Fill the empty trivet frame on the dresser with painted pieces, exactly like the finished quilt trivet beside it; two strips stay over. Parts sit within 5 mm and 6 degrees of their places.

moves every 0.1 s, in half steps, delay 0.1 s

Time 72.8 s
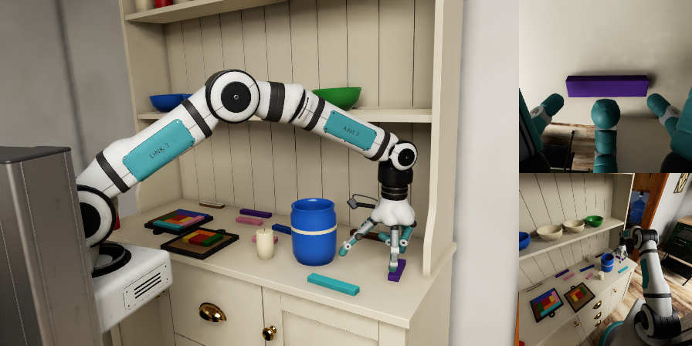C514 R574615486495600503599504513116t500381627i611463630m534546647r513483593l446482647e486513458

hold
hold
Rl499500500
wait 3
R498508501
R498518504
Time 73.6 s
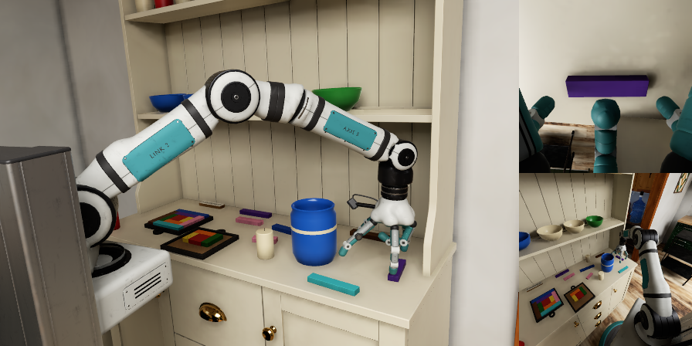C514 R574615486495600503599504513122t500381627i611463630m540554647r513483593l436479647e486513458

R498524504500498500500
R498522501
R497516499
R497508499
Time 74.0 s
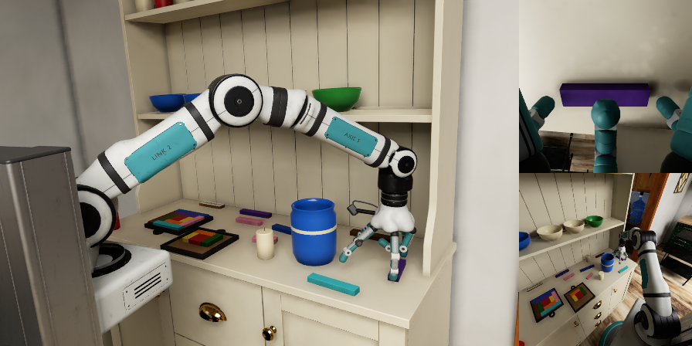C514 R574620487495600503599504514122t500381627i611463630m540554647r513483593l436479647e487516459

R497504499
R497500499
hold
hold
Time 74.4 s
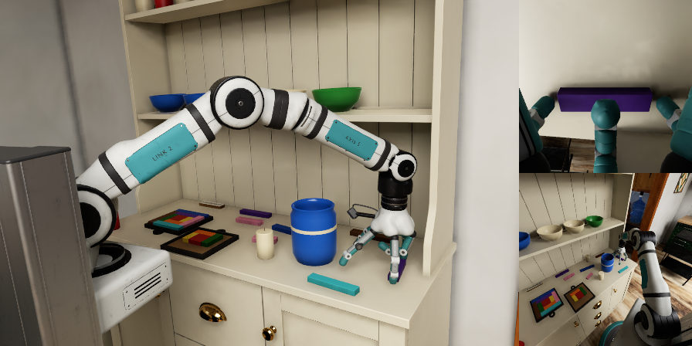C514 R574622487495600503599504514122t500381627i611463630m540554647r513483593l436479647e488516459

Rm495494500l510503500
hold
hold
hold
Rm499498500
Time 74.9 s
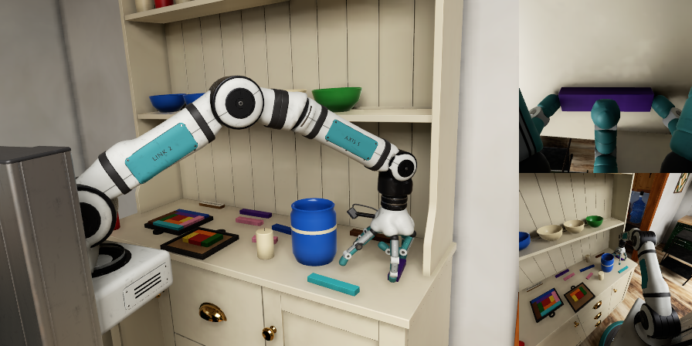C514 R574622487495600503599504514118t500381627i611463630m536550647r513483593l444481647e488516459

Rm498496500l503502499
Rm497495500l504503499
Rm496494499l505504498
Rm495494499
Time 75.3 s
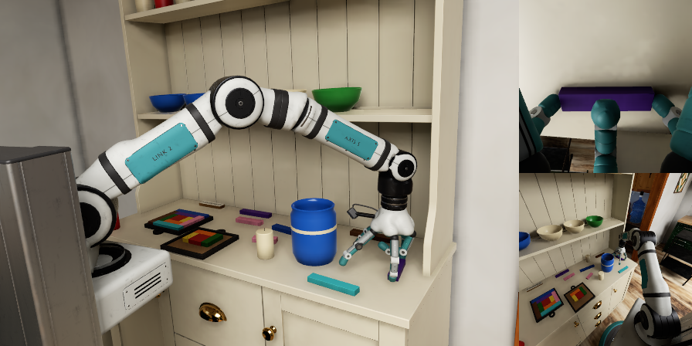C514 R574622487495600503599504514118t500381627i611463630m536548647r513483593l445482646e488516459

Rm494495499l505504499
hold
hold
R497484499
R497468499
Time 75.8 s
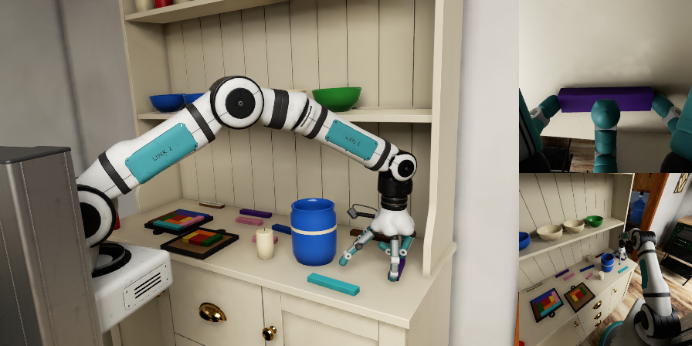C514 R574622487495600503599504514117t500381627i611463630m536547646r513483593l445482646e488516459

R496442500
R494420501
R486394504500496500500
R476380507500492500500
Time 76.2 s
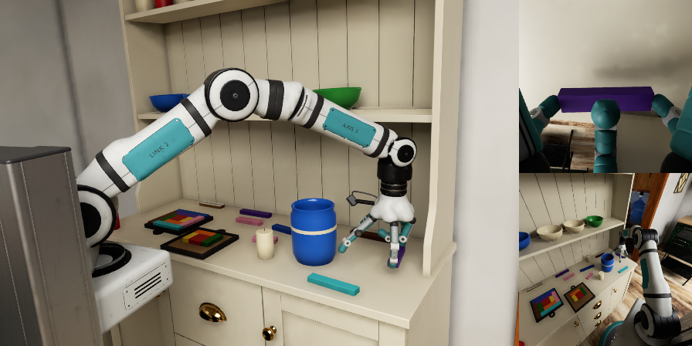C514 R574611487496600503599504514117t500381627i611463630m536547646r513483593l445483646e485511458

R458380516500486500500
R438396525500480500500
R416424534498474501500
R400450539498470501500
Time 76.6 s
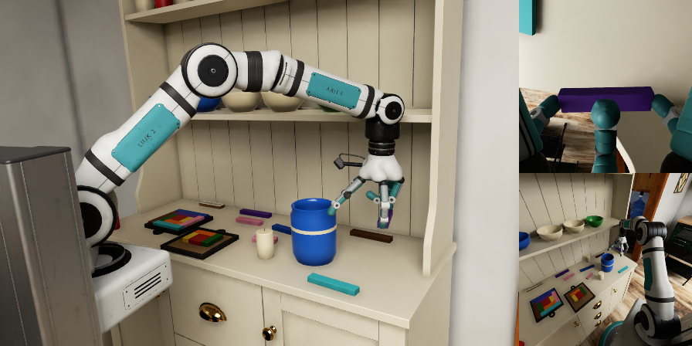C514 R566587490496600503597504523117t500381627i611463630m536547646r513483593l445483646e474499458

R390470542501466502500
R388482543501464502500
R387490542500464500500
R387492542500464500500
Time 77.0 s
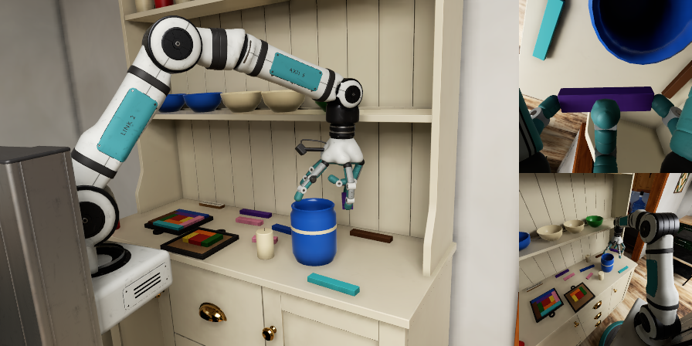C514 R543580499495600501589504546117t500381627i611463630m536547646r513483593l445483646e458487458

R386494540499466503500
R386498540499466503500
R388502539501464502500
R388502539501464502500
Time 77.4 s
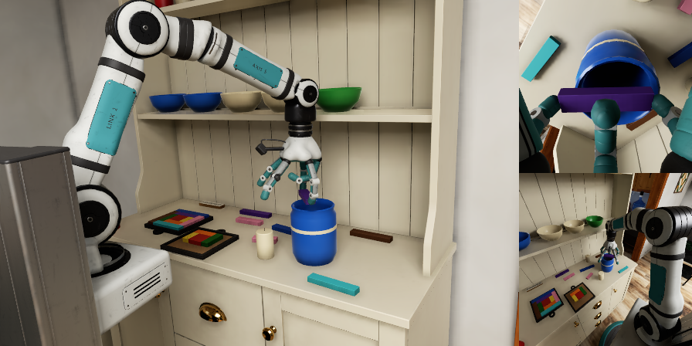C514 R519579508495600499574504567117t500381627i611463630m536547646r513483593l445483646e443479457

R387504537501466502500
R387506537500466500500
R387508537500464500500
R387510537501464502500
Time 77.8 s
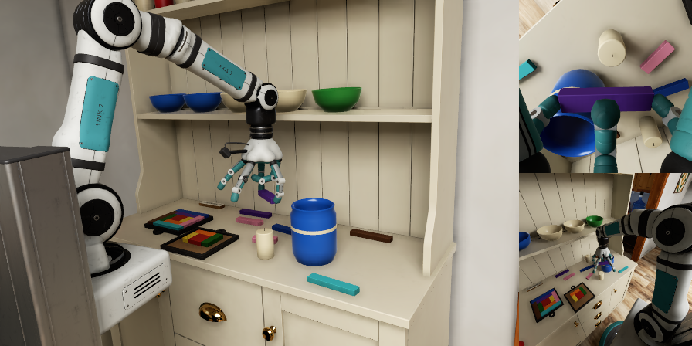C514 R496581517496600498554504584117t500381627i611463630m536547646r513483593l445483646e431476454

R389512536501466502500
R389514536499466503500
R389516536501464502500
R391522535501464502500
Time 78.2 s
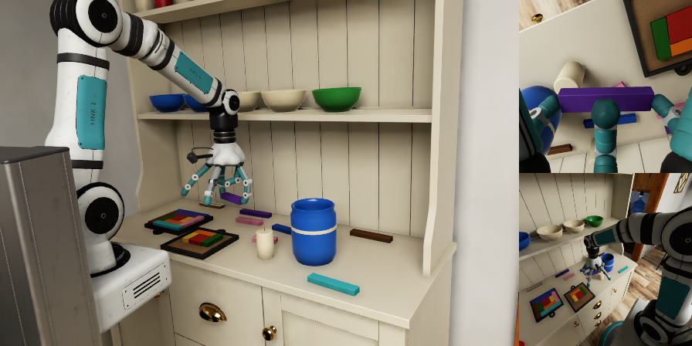C514 R471584525496600496530505595117t500381627i611463630m536547646r513483593l445483646e424474452

R394534533501466502500
R402548531501470502500
R420574522501476502500
R444594515501482502500
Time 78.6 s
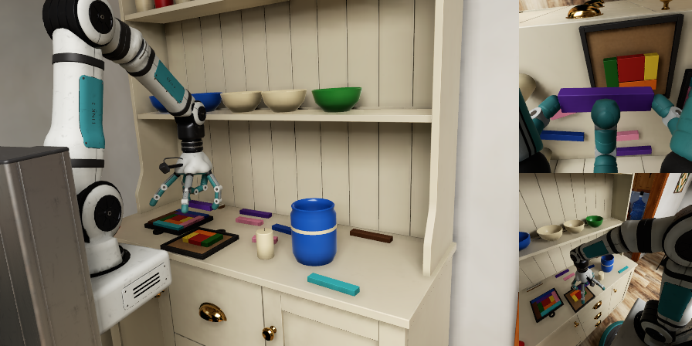C514 R449591533498600496505504600117t500381627i611463630m536547646r513483593l445483646e420474454

R470596509501490502500
R489582502501496502500
R499556498
R501532497
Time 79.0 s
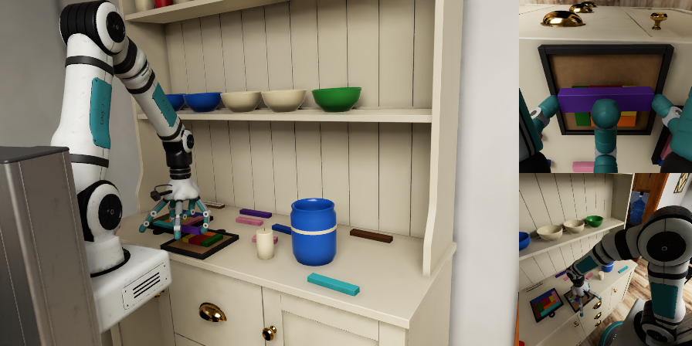C514 R440610535497600495496505600117t500381627i611463630m536547646r513483593l445483646e422478466

R500514496
hold
hold
hold
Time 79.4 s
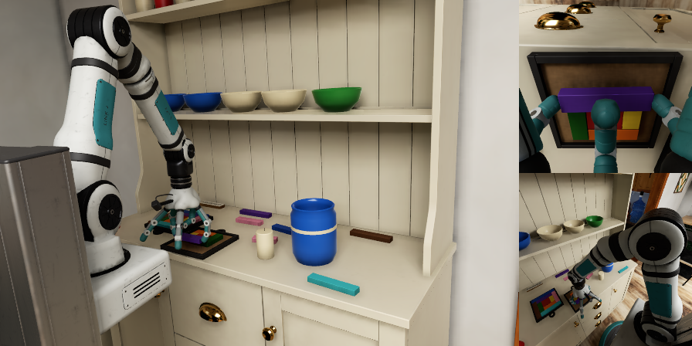C514 R440615535497600496496504600117t500381627i611463630m536547646r513483593l445483646e423479469

hold
hold
R505498497
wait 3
R500504496
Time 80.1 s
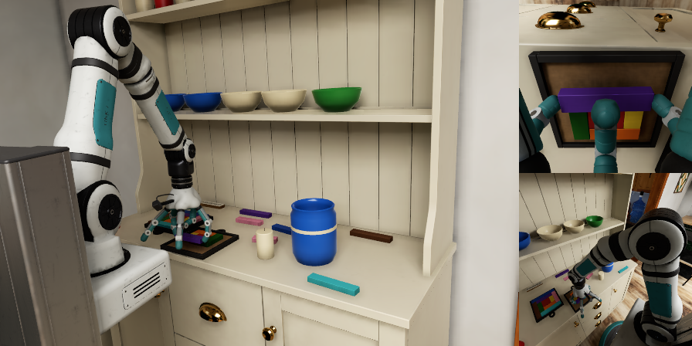C514 R441615535497600496497504600117t500381627i611463630m536547646r513483593l445483646e423479469

R500510496500502500500
R501516497
R502518499
R503514501
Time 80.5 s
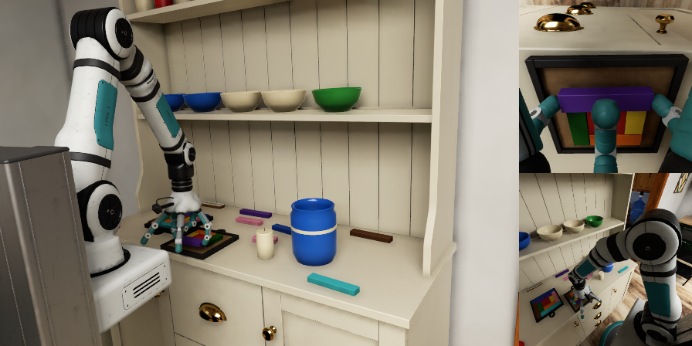C514 R441618535497600496497504600117t500381627i611463630m536547646r513483593l445483646e424479471

R503508501
R503504501
R502502499
R502500499
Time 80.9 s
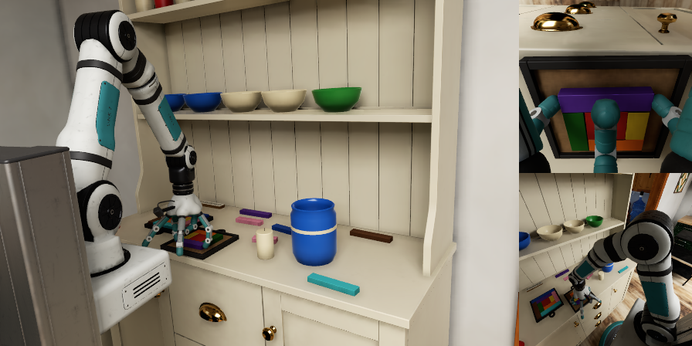C514 R441620536497600495497504600117t500381627i611463630m536547646r513483593l445483646e425481473

hold
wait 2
Rm508511500l487496500
Rm510514499l483495499
Rm511515498l483494498
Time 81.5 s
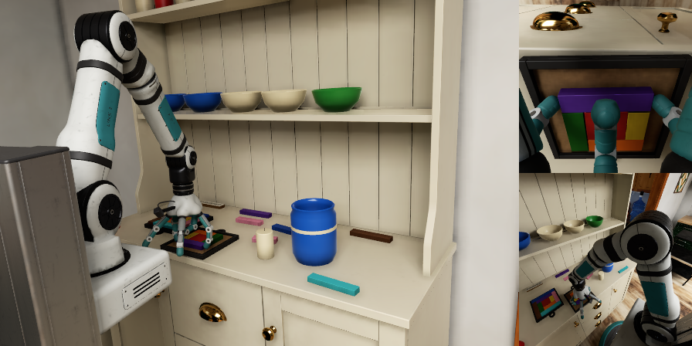C514 R441620536497600496497504600120t500381627i611463630m538551647r513483593l440481646e425481474

Rm503505499l495498500
Rm497497501l504500501
Rm493492501l509502502
Rm494493501l509502502
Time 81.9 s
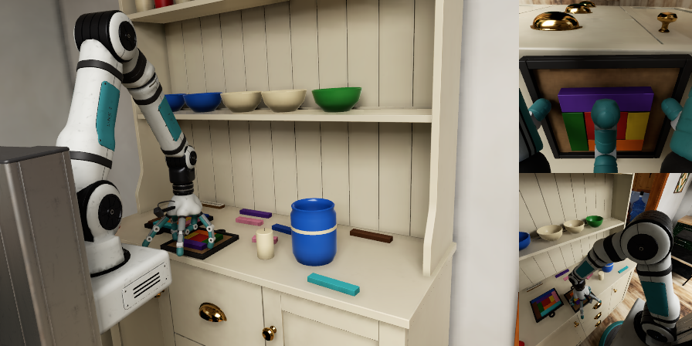C514 R441620536497600496497504600126t500381627i611463630m543558646r513483593l432478646e425481474

Rm498497501l504501501
Rm501501500l499500500
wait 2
R501488497
R504476500
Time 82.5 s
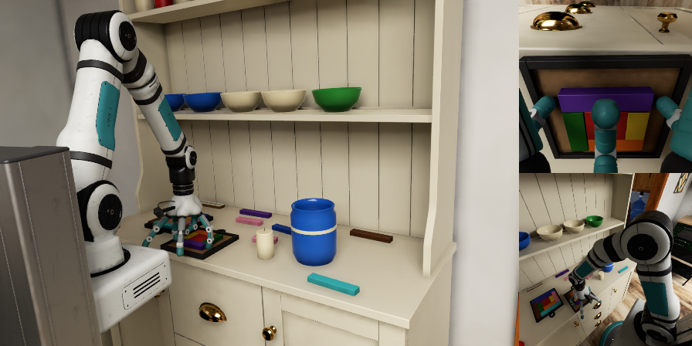C514 R441620536497600496497504600122t500381627i611463630m540554647r513483593l437480647e425481474

R517464513502500499500
R531460533503500498500
R550470556505498497500
R567482574507498496500
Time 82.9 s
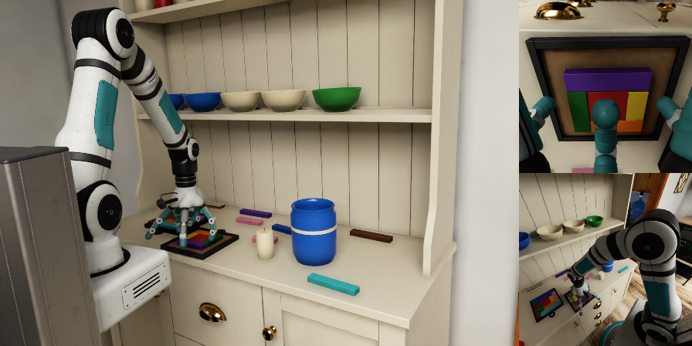C514 R444614539498600497497503600123t500381627i611463630m540554647r513483593l436480647e425480471

R578492584509498495500
R580498587510498494500
R577502587510498494500
R576502585510498494500
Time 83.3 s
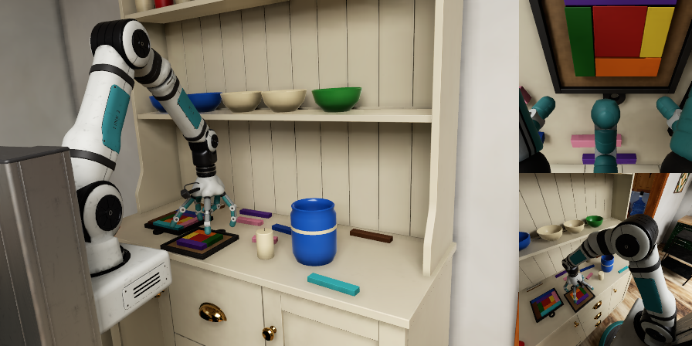C514 R460612557501600502496498600123t500381627i611463630m540555647r513483593l436480647e431485481

R574504581509498492500
R571508576509498492500
R560512565509498495500
R546512549507498496500
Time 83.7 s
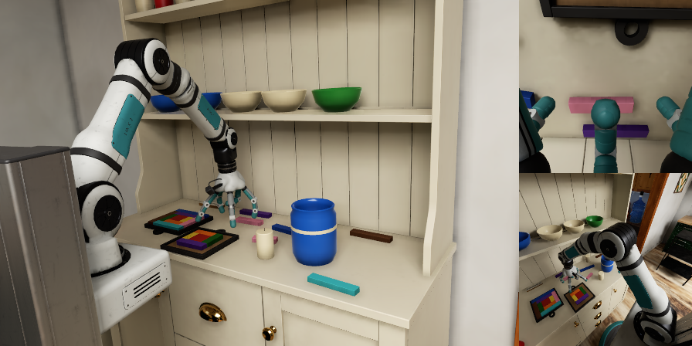C514 R475613575505600508494492600123t500381627i611463630m540555647r513483593l436480647e438495492

R528512532505500497500
R516510516
R508504505503500498500
hold
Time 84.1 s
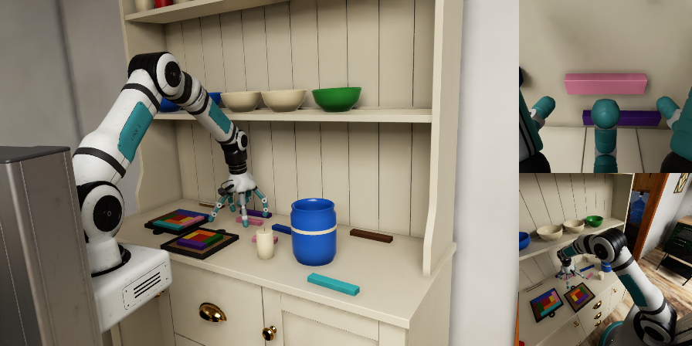C514 R482616583507599511494490599123t500381627i611463630m540555647r513483593l436480647e442501497

R499498498
hold
hold
hold
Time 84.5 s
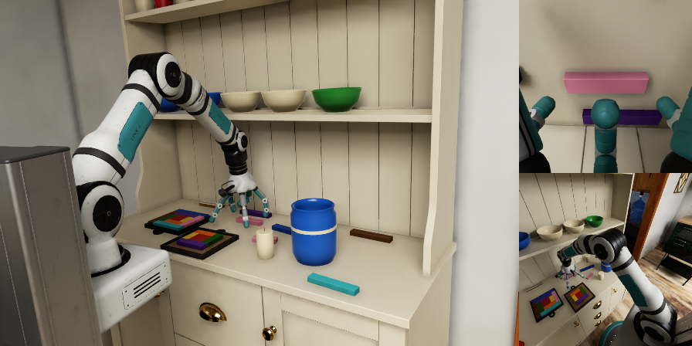C514 R483616584508599512493489599123t500381627i611463630m540555647r513483593l436480647e442501497

R501510497
R501520497
R501526497
R502522499
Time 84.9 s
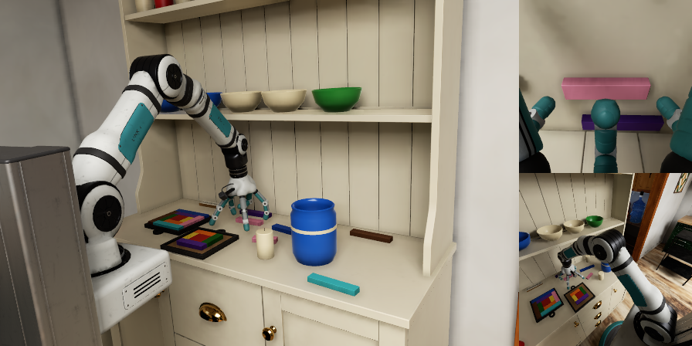C514 R483619584508599512493489599123t500381627i611463630m540555647r513483593l436480647e442502498

R501518497
R501510497
hold
hold
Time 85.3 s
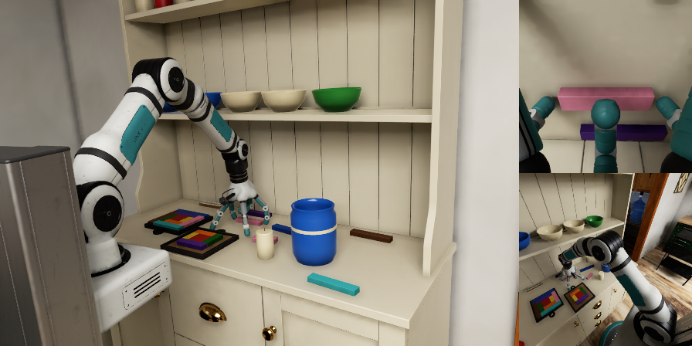C514 R483623584508599512493489599123t500381627i611463630m540555647r513483593l436480647e443503499

R501498497
hold
Rm495493500l509503500
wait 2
Rm498498500
Rm498498500l503501500
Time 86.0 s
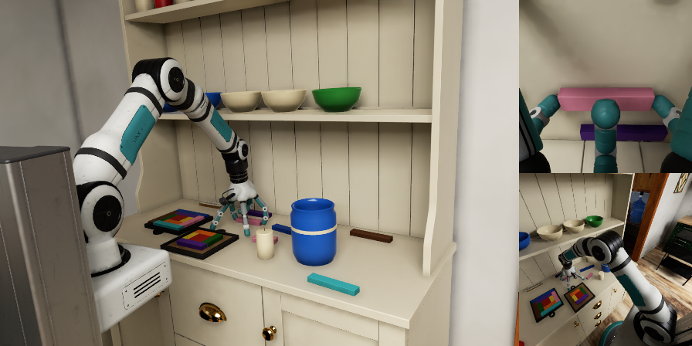C514 R483623584508599512493489599118t500381627i611463630m536549647r513483593l444482647e443503499

Rl505501500
Rm497497500l506501499
Rm496496500l507502499
Rm495495500l506503499
Rm494494500l505504499
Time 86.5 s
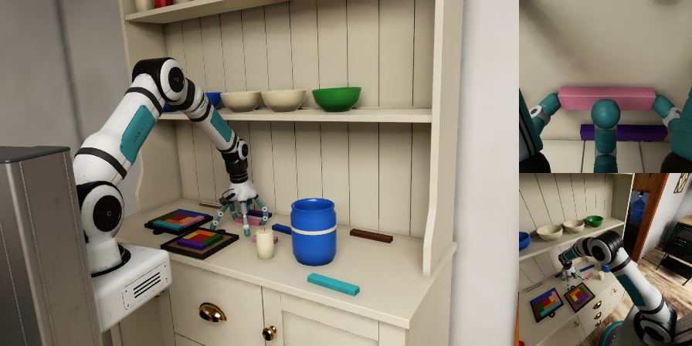C514 R483623584508599512493489599118t500381627i611463630m536549647r513483593l446481646e443503499

hold
hold
R499486498
R497472495500496500500
R486458488500484500500
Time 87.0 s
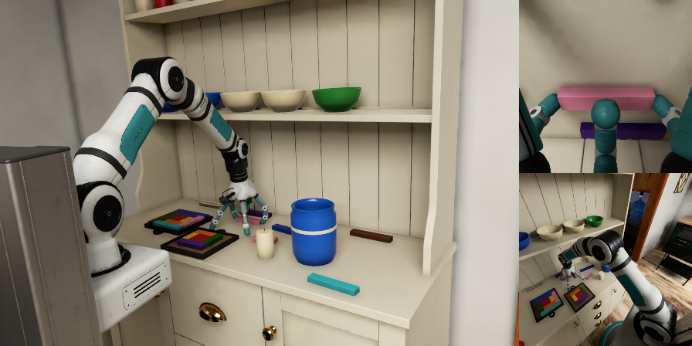C514 R482621584508599512493489599117t500381627i611463630m535548647r513483593l446481646e442503499

R472454477501470502500
R456462466501454502500
R444476457500440500500
R437486454500434500500
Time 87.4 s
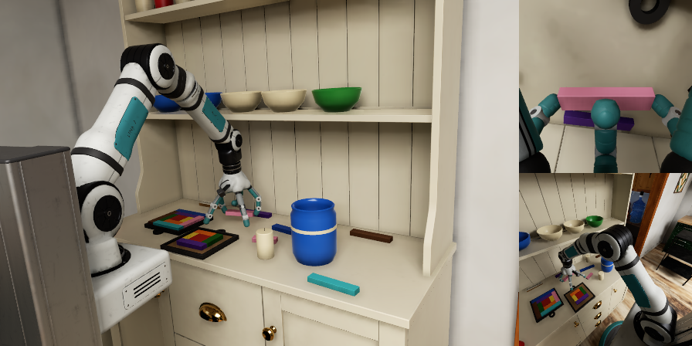C514 R475614578504599514467488594117t500381627i611463630m535548647r513483593l446481646e439496493

R435490453500434500500
R435492453498432501500
R435492453498432501500
R436494452500432500500
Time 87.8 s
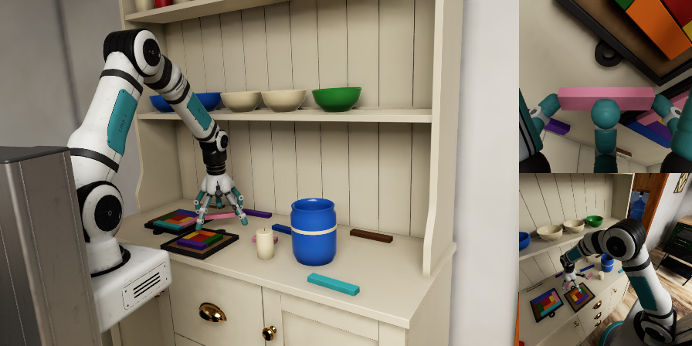C514 R461612569497599514426489567117t500381627i611463630m535548647r513483593l446481646e434489485

R436498452500432500500
R437500454500434500500
R439502457498436501500
R450506463498446501500
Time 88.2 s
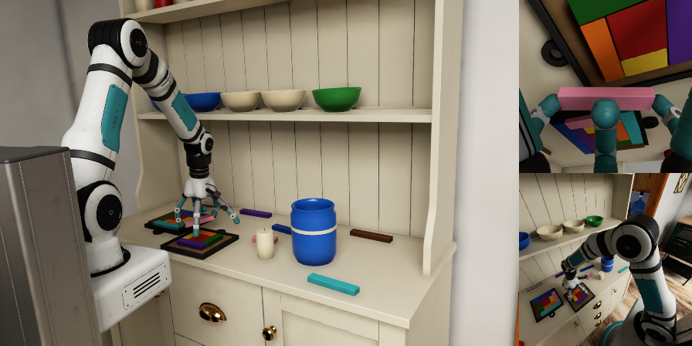C514 R447612559492599511404489524117t500381627i611463630m535548647r513483593l446481646e429484479

R459512471499458503500
R474514480501472502500
R488516488500486500500
R496510493500496500500
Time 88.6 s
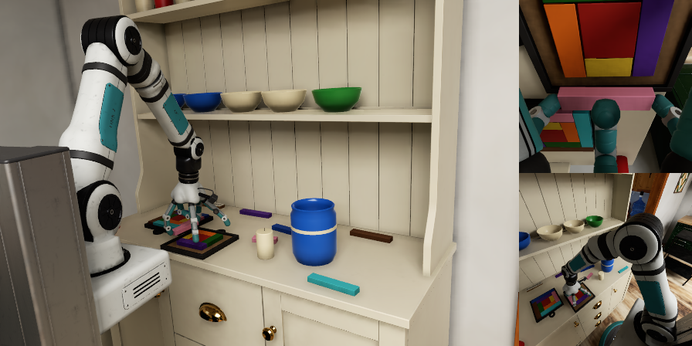C514 R439614554488599508401489497117t500381627i611463630m535548647r513483593l446481646e426483477

hold
hold
hold
R502504499
R502510499
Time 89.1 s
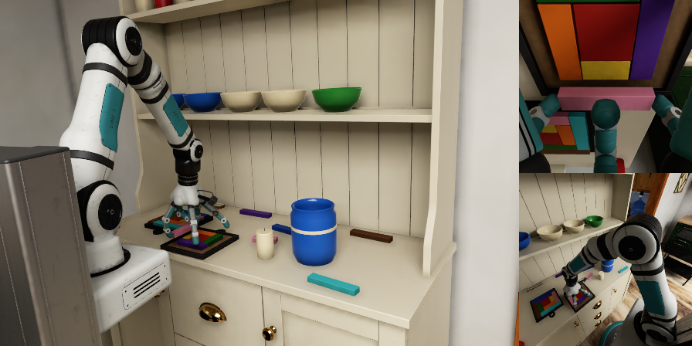C514 R439616554488599508401489496117t500381627i611463630m535548647r513483593l446481646e426483478

R501512497
R502512496
R504508495
R506504494
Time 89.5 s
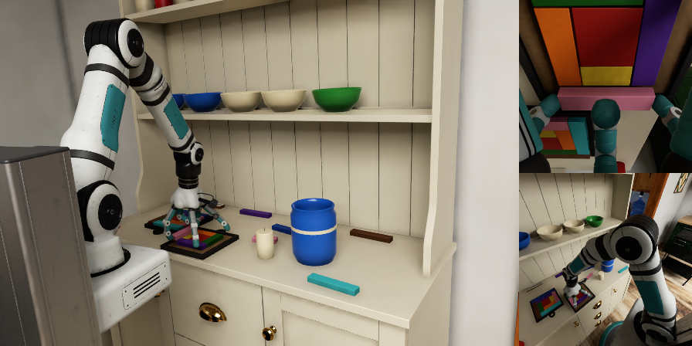C514 R439618554488599508401489496117t500381627i611463630m535548647r513483593l446481646e427484480

R504502495
R501502497
R501506497
R501510497
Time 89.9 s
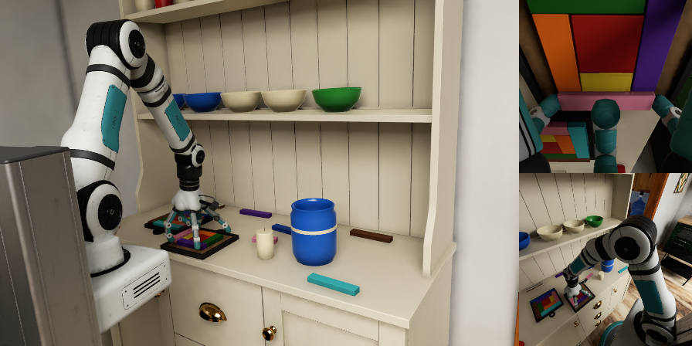C514 R440619553488599508401488496117t500381627i611463630m535548647r513483593l445482646e427484480

hold
hold
hold
Rm506508500l488496500
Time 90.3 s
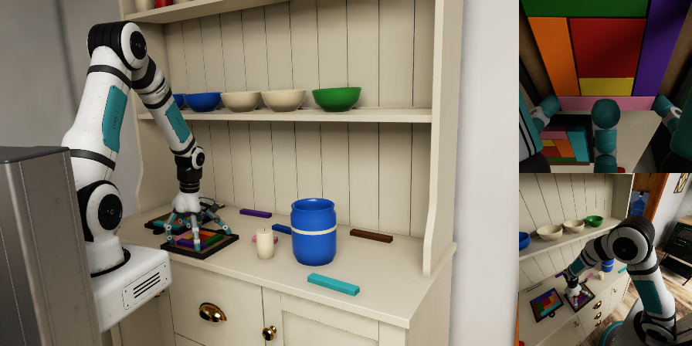C514 R440621553488599508401489496117t500381627i611463630m535548647r513483593l445482646e427485481

Rm509512499l484495499
Rm510514498l483494498
Rm503505499l494498499
Rm498498500l502501501
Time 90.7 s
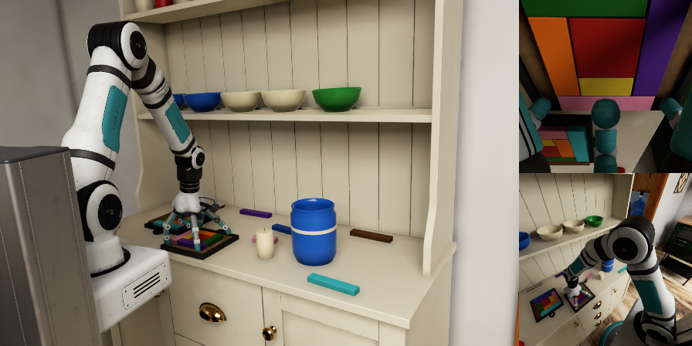C514 R440621553488599508401489496126t500381627i611463630m543559646r513483593l431477645e427485481

Rm495493501l508503502
Rm496495501l506503502
Rm498498501l503501501
hold
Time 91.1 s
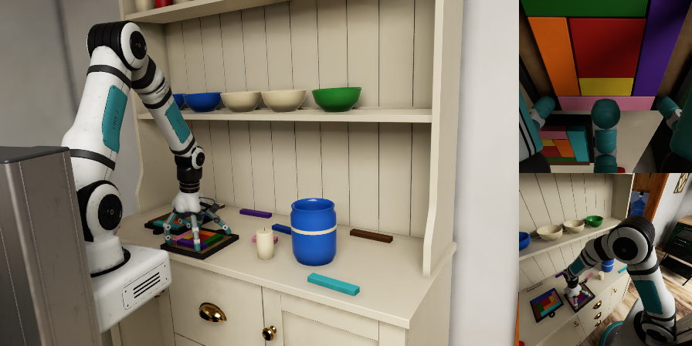C514 R440621553488599508401489496122t500381627i611463630m539554647r513483593l437480647e427485481

Rm501501500l499500500
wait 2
R503488498500502500500
R506476499500508500500
R518466499500522500500
R531464498500538500500
